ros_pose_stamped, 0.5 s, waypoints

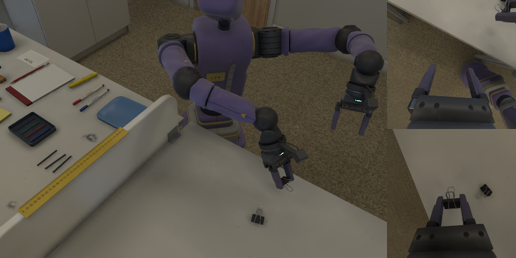R 534 81 82, 49 27 -83, 49 -87 0, 31. L 445 276 160, 38 -19 -91, -44 -90 1, 62. Camera 1022 -233 819, -69 10 -72, 15 99 0
right_pose: {position: {x: 0.5344, y: 0.0812, z: 0.0824}, orientation: {x: -0.924, y: -0.243, z: -0.286, w: 0.073}}
right_gripper: {position: 0.0314}
left_pose: {position: {x: 0.4449, y: 0.2763, z: 0.1600}, orientation: {x: 0.951, y: -0.220, z: 0.211, w: 0.052}}
left_gripper: {position: 0.0616}

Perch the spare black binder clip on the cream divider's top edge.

right_pose: {position: {x: 0.4571, y: -0.0722, z: 0.1708}, orientation: {x: -0.956, y: 0.018, z: -0.292, w: -0.005}}
right_gripper: {position: 0.0000}
left_pose: {position: {x: 0.4449, y: 0.2759, z: 0.1602}, orientation: {x: 0.951, y: -0.220, z: 0.211, w: 0.051}}
